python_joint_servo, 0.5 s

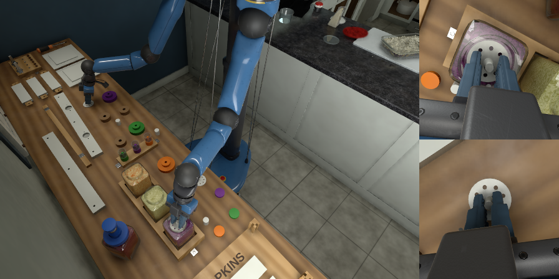R joints 31 22 67 3 -69 -9, 569 -498 885, 31 -14 -94, -38 -92 1, 11. L joints 23 31 76 2 -87 -6, 647 444 1017, 33 9 -94, 28 -96 0, 22. Torso joints 794. Base. Camera 804 764 1913, -43 -45 -78, -74 67 1
right.servo_j([0.541, 0.389, 1.166, 0.048, -1.208, -0.158])
right.gripper.move(0.011)
left.servo_j([0.399, 0.548, 1.324, 0.043, -1.522, -0.110])
left.gripper.move(0.022)
torso.move(0.794)
base.move(0.000, 0.000, 0.000)

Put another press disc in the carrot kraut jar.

right.servo_j([0.537, 0.379, 1.266, 0.045, -1.297, -0.150])
right.gripper.move(0.008)
left.servo_j([0.399, 0.559, 1.390, 0.043, -1.599, -0.106])
left.gripper.move(0.032)
